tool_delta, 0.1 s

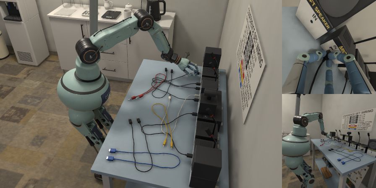R 395 976 1478, 85 50 -18, 1 -36 -93, 8, tips 0 -17 145, 5 3 142, -11 7 144. Base. Camera 1027, 0 62 78, 100 0 0

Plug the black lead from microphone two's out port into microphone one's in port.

R502501505500500500492t500510495i499500500m510487492 B500500500
